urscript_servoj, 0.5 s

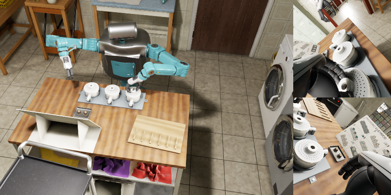R joints 146 75 -90 118 101 -80 21, 508 -300 151, 0 0 -100, 90 43 0, 46, tips 15 16 124, 21 77 125, 4 77 125. L joints 117 51 -71 108 110 -74 -16, 528 146 94, 1 0 -100, -25 97 0, 27, tips 16 -26 124, 22 -69 125, 3 -69 124. Torso joints 85. Base. Camera 1863 406 1418, -69 -9 -72, -15 99 2
servoj([2.5436, 1.3177, -1.5636, 2.0588, 1.7692, -1.4000, 0.3634]) # right
rq_move(132) # right
set_thumb([0.015, 0.016, 0.124]) # right
set_index([0.021, 0.077, 0.125]) # right
set_middle([0.004, 0.077, 0.125]) # right
servoj([2.0340, 0.8949, -1.2476, 1.8856, 1.9276, -1.2989, -0.2793]) # left
rq_move(182) # left
set_thumb([0.016, -0.026, 0.124]) # left
set_index([0.022, -0.069, 0.125]) # left
set_middle([0.003, -0.069, 0.124]) # left
set_torso([0.085])
set_base([0.000, 0.000, 0.0000])

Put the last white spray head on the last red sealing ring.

servoj([2.5460, 1.3159, -1.5619, 2.0572, 1.7709, -1.4028, 0.3642]) # right
rq_move(133) # right
set_index([0.021, 0.078, 0.125]) # right
set_middle([0.004, 0.078, 0.125]) # right
servoj([1.9749, 0.7232, -1.1874, 1.5983, 2.1516, -1.5950, -0.9211]) # left
rq_move(216) # left
set_thumb([0.016, -0.025, 0.124]) # left
set_index([0.022, -0.070, 0.125]) # left
